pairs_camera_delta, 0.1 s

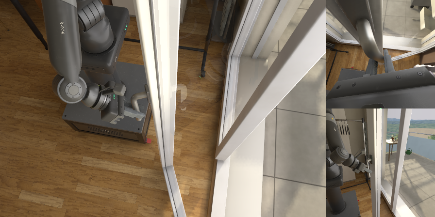R -73 9 790, 74 28 61, 12 84 -53, 18. Camera 1742, -3 -40 -92

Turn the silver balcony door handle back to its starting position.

position x=-3 y=-11 z=+8 rotation rx=+7.2 ry=-2.1 rz=+0.7 grip=-18
